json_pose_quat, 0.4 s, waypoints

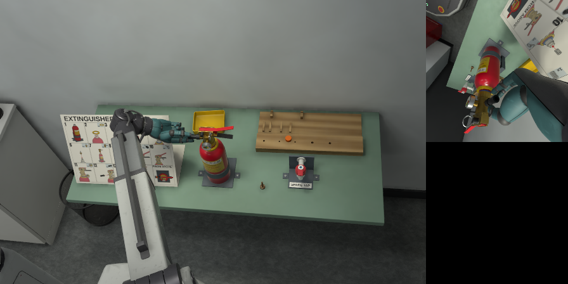R 614 162 268, 17 -99 0, 31 5 -95, 26, tips 14 27 122, 24 67 123, 6 68 122, -9 32 78, -18 32 70. Base. Camera -136 -367 1557, 48 28 -83, 29 -94 -15
{"arm": {"position": [0.614, 0.162, 0.268], "rotation": [0.170, 0.054, 0.704, -0.687], "gripper": 0.026, "thumb": [0.014, 0.027, 0.122], "index": [0.024, 0.067, 0.123], "middle": [0.006, 0.068, 0.122], "ring": [-0.009, 0.032, 0.078], "little": [-0.018, 0.032, 0.070]}, "base": [0.000, 0.000, 0.000]}

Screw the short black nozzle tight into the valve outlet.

{"arm": {"position": [0.614, 0.161, 0.268], "rotation": [0.166, 0.058, 0.703, -0.689], "gripper": 0.014, "thumb": [0.015, 0.033, 0.122], "index": [0.024, 0.062, 0.123], "middle": [0.006, 0.062, 0.123], "ring": [-0.009, 0.031, 0.078], "little": [-0.017, 0.032, 0.071]}}
